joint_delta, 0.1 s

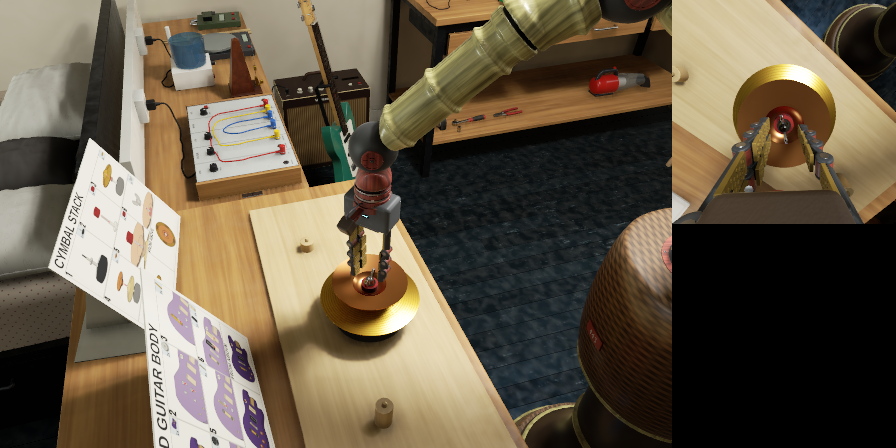R joints 9 23 34 79 0 44 116, 643 -101 155, 0 0 -100, -81 58 0, 40. Torso joints 300. Base. Camera 733 647 921, -2 -75 -66, -100 5 -2

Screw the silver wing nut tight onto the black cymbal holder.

R499465475506500555500500 B500500500
